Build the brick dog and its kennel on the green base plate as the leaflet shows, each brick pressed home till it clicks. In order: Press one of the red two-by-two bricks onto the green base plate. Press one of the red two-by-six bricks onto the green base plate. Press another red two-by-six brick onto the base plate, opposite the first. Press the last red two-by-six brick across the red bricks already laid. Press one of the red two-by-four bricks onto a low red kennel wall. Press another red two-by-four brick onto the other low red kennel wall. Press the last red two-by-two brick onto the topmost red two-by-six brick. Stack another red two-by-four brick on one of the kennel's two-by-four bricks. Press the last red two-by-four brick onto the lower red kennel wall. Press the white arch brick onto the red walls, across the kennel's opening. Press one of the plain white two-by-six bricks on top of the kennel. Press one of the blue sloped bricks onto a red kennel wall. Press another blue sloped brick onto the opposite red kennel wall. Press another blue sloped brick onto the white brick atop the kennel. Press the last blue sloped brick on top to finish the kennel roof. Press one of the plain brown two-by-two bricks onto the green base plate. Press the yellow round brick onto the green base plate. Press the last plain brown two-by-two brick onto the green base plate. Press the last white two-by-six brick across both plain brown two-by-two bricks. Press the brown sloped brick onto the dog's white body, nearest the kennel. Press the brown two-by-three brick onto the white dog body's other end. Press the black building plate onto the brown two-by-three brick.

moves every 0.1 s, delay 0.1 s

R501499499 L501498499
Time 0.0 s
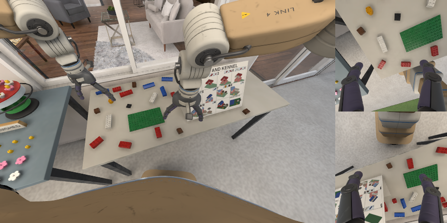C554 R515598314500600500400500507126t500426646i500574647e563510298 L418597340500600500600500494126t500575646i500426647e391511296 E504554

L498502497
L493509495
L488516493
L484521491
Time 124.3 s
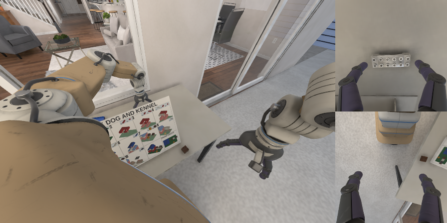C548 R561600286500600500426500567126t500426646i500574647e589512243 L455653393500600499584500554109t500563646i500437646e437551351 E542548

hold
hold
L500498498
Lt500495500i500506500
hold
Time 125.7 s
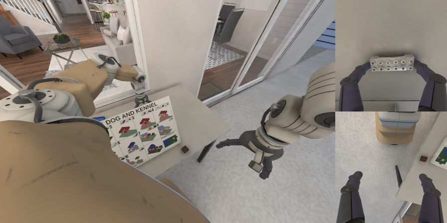C548 R561600286500600500426500567126t500426646i500574647e589512243 L455656393500600500584500554092t500557646i500449647e438553351 E542548

hold
L500493498t500463495i500552486
L500485498
L504479495
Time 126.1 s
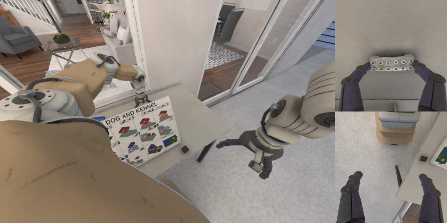C548 R561600286500600499426500567126t500426646i500574647e589512243 L455654393500600500584500554089t500555646i500450647e437552351 E542548

L511476489
L519480484
L525486480
L525492480e508494502
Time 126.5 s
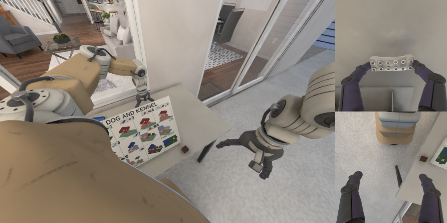C548 R561600286500600499426500567126t500426646i500574647e589512243 L461646389500600501584499554088t500555646i500450647e433546351 E542548

L521494482
L514496487
L506497493
hold
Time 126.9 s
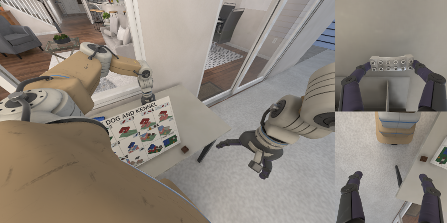C548 R561601286500600499426500567126t500426646i500574647e589512244 L469645382500600500584500554088t500555646i500450647e435544352 E542548

L500498499
hold
B499501502
B495503511
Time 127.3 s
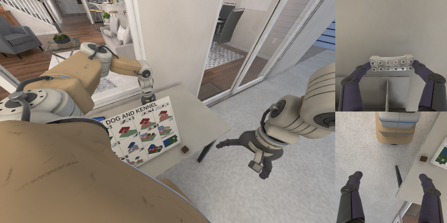C548 R561601286500600500426500567126t500426646i500574647e589512243 L469645382500600500584500554088t500555646i500450647e435544352 E542548

B489507523
B483511536
B477514546
B472516556
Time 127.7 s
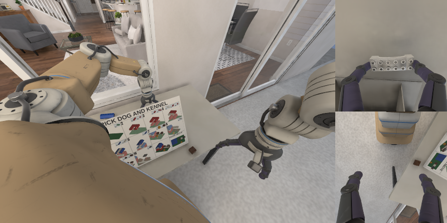C548 R560601286500600500426500567126t500426646i500574647e590512242 L468645382500600500584500554088t500555646i500450647e437544353 E542548

B468518565
B465520571
B463521575
B462521575
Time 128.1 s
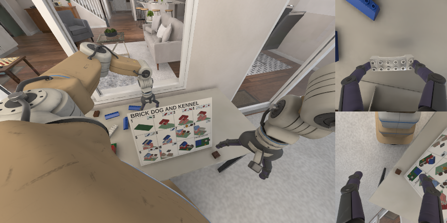C548 R560600286500600499426500567126t500426646i500574647e591512241 L469645382500600500584500554088t500555646i500450647e440544354 E542548

R501499498 B462521576
B465520572
B466519569
B470517560
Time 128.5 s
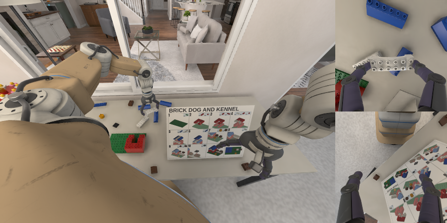C548 R561600286500600499426500567126t500426646i500574647e589512243 L469645382501600500584500554088t500555646i500450647e435544352 E542548

B475515551
B480512540
B485509529
B492505518
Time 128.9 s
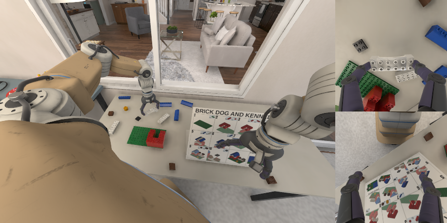C548 R561600286500600499426500567126t500426646i500574647e590512243 L470645382501600500584500554088t500555646i500450647e436544352 E542548

hold
hold
hold
hold
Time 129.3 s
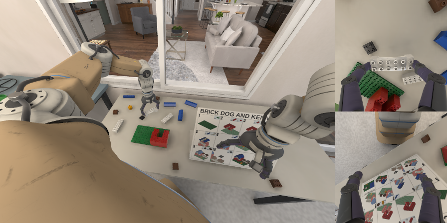C548 R561601286500600499426500567126t500426646i500574647e589512243 L470645382500600500584500554088t500555646i500450647e435544352 E542548

L503496490500505500500
L509494482500510500500
R501499498 L514491475500514500500
L518490468500517500500
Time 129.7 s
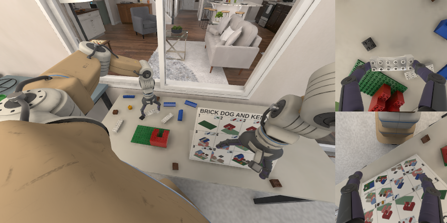C548 R561600286500600500426500567126t500426646i500574647e589512243 L472644378500600500589500545088t500555646i500450647e435544352 E542548

L521489460500521500500
L524488457500524500500
L524487457500524500500
L521489461499522500500
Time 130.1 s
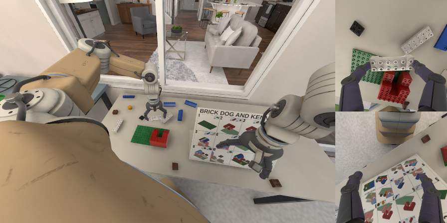C548 R561601286500600499426500567126t500426646i500574647e589512244 L482639361500600501599499513088t500555646i500450647e436541352 E542548

L518492466499519500500
L515494472500515500500
L510498480500512500500e514499501
L506502488499508500500e512498501
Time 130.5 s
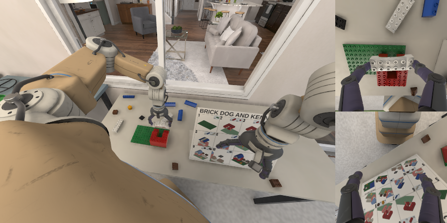C548 R561601286500600499426500567126t500426646i500574647e589512244 L488637349500600501599500489088t500555646i500450647e442540353 E542548

L503502494499504500500e506501500
Le502502500
hold
hold
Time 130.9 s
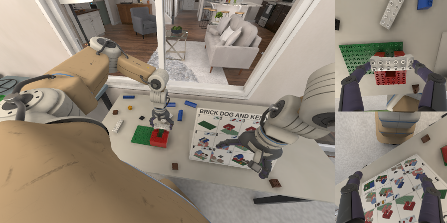C548 R561601286500600500426500567126t500426646i500574647e589512244 L490638346500600500598500481088t500555646i500450647e445541353 E542548

hold
hold
L499499499
L498499499
L498499499
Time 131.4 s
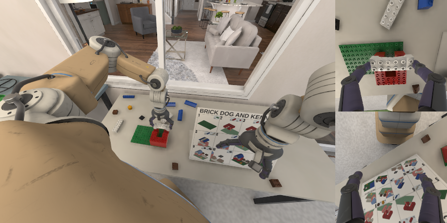C548 R561601286500600500426500567126t500426646i500574647e589512244 L490638346500600500598500481088t500555646i500450647e444540353 E542548

hold
hold
L497499495
L494500492501499500500
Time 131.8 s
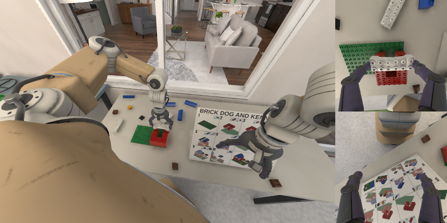C548 R561601286500600500426500567126t500426646i500574647e589512244 L489638346501600500598499481088t500555646i500450647e444540353 E542548

L495504493
L498508497
L500509498
L500508497
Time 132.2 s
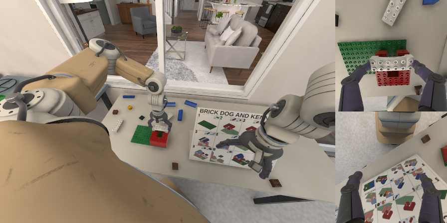C548 R561601286500600500426500567126t500426646i500574647e589512244 L488641344500600501598500482088t500555646i500450647e443542353 E542548

L500506497
L500503498
L500502499
L500501499
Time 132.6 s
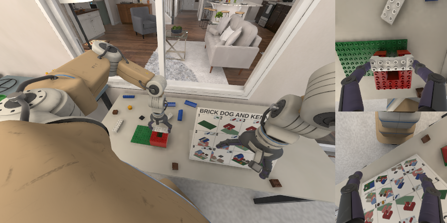C548 R561601286500600500426500567126t500426646i500574647e589512244 L488644344500600500598500482088t500555646i500450647e444544353 E542548

hold
hold
L500500499
L501500499
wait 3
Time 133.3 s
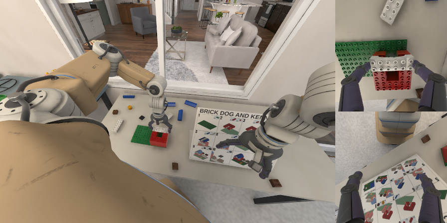C548 R561601286500600500426500567126t500426646i500574647e589512244 L488644344501600500598500482088t500555646i500450647e444544353 E542548

L500503499
L500506499
hold
hold
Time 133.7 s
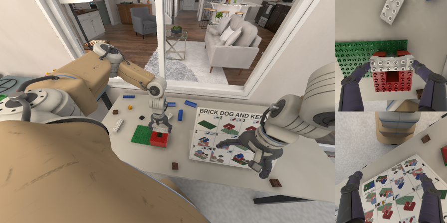C548 R561601286500600500426500567126t500426646i500574647e589512244 L488645344501600501598500482088t500554646i500449647e445545353 E542548

hold
L499500498t500482500i500528498
L499498498t500500501i500500501
L499498498t500502500i500498500
Lt500503500i500496500
Lt500508499i500490499
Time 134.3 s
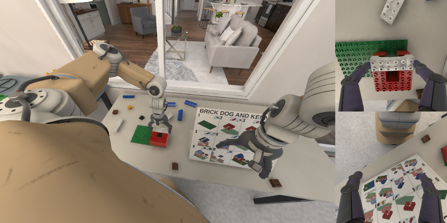C548 R561601286500600499426500567126t500426646i500574647e589512244 L488645344500600501598500482093t500557646i500448647e444545353 E542548

L500496498t500508500i500489500
L500488499t500505500i500493500
L501481501500499500500t500500501
L504479509500490500500t500497500
